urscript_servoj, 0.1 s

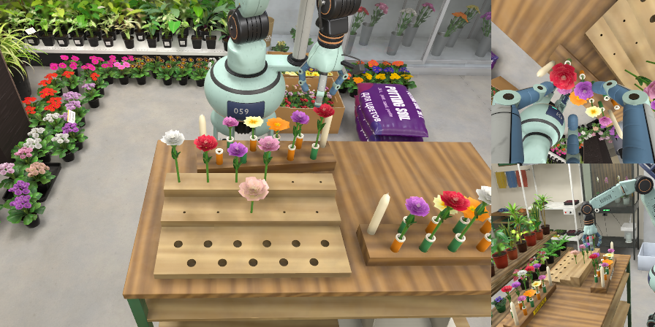R joints -23 12 95 0 70 95, 419 178 287, -6 1 -100, 30 -95 -3, 67, tips 0 -42 145, 36 20 145, -36 20 145. Torso joints 305. Base. Camera 1262 -60 820, -73 4 -69, 3 100 3
servoj([-0.3949, 0.2164, 1.6647, -0.0081, 1.2241, 1.6635])
rq_move(135)
set_thumb([0.000, -0.042, 0.145])
set_index([0.036, 0.020, 0.145])
set_middle([-0.036, 0.020, 0.145])
set_torso([0.305])
set_base([0.000, 0.000, 0.0000])

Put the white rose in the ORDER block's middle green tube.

servoj([-0.2873, 0.2055, 1.6634, -0.0056, 1.2282, 1.5113])
rq_move(133)
set_thumb([0.000, -0.042, 0.144])
set_index([0.036, 0.021, 0.145])
set_middle([-0.037, 0.021, 0.144])
set_base([0.000, 0.000, -0.0001])
